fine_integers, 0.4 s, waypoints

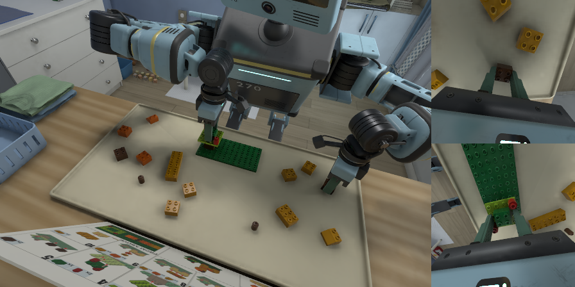R 406 -100 75, 0 -1 -100, 100 1 0, 43. L 430 264 26, 0 -1 -100, -95 31 0, 31. Base. Camera 888 47 552, -67 -18 -72, -32 94 6
40560,-10023,7540,22072,22280,-63,4262,43032,26396,2597,18370,-25400,77,3060,0,0,0

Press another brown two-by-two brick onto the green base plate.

42260,-12980,10178,22786,21661,-67,5162,42903,24783,5541,18815,-25075,85,15,0,2,0
